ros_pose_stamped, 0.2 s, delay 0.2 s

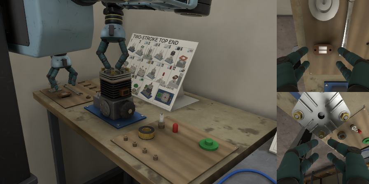R 318 7 212, -25 -17 -95, 57 -82 -1, 19, tips 18 -17 131, 19 18 131, -19 18 131, -19 -18 131. L 359 360 63, 0 0 -100, 98 -21 0, 64, tips 18 40 131, 19 -40 131, -19 -40 131, -19 40 131. Base. Camera -278 -561 412, 74 57 -34, 61 -79 0
right_pose: {position: {x: 0.3176, y: 0.0065, z: 0.2117}, orientation: {x: 0.943, y: 0.296, z: -0.147, w: 0.042}}
right_gripper: {position: 0.0191}
right_thumb: {thumb_x: 0.0183, thumb_y: -0.0175, thumb_z: 0.1307}
right_index: {index_x: 0.0186, index_y: 0.0178, index_z: 0.1312}
right_middle: {middle_x: -0.0186, middle_y: 0.0176, middle_z: 0.1308}
right_ring: {ring_x: -0.0186, ring_y: -0.0178, ring_z: 0.1307}
left_pose: {position: {x: 0.3592, y: 0.3600, z: 0.0625}, orientation: {x: 0.777, y: 0.630, z: -0.001, w: 0.001}}
left_gripper: {position: 0.0639}
left_thumb: {thumb_x: 0.0183, thumb_y: 0.0401, thumb_z: 0.1313}
left_index: {index_x: 0.0186, index_y: -0.0399, index_z: 0.1313}
left_middle: {middle_x: -0.0186, middle_y: -0.0399, middle_z: 0.1308}
left_ring: {ring_x: -0.0186, ring_y: 0.0398, ring_z: 0.1309}
base: {forward: 0.0000, left: 0.0000, turn_left: 0.000}

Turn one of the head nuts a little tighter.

right_pose: {position: {x: 0.3182, y: 0.0098, z: 0.2022}, orientation: {x: 0.940, y: 0.303, z: -0.151, w: 0.045}}
right_gripper: {position: 0.0187}
right_thumb: {thumb_x: 0.0183, thumb_y: -0.0178, thumb_z: 0.1308}
right_index: {index_x: 0.0186, index_y: 0.0180, index_z: 0.1312}
right_middle: {middle_x: -0.0186, middle_y: 0.0175, middle_z: 0.1309}
right_ring: {ring_x: -0.0186, ring_y: -0.0178, ring_z: 0.1308}
left_pose: {position: {x: 0.3591, y: 0.3599, z: 0.0626}, orientation: {x: 0.777, y: 0.630, z: -0.001, w: 0.001}}
left_gripper: {position: 0.0641}
left_thumb: {thumb_x: 0.0184, thumb_y: 0.0397, thumb_z: 0.1311}
left_index: {index_x: 0.0186, index_y: -0.0397, index_z: 0.1313}
left_middle: {middle_x: -0.0186, middle_y: -0.0404, middle_z: 0.1307}
left_ring: {ring_x: -0.0186, ring_y: 0.0402, ring_z: 0.1309}
base: {forward: 0.0000, left: -0.0001, turn_left: 0.000}
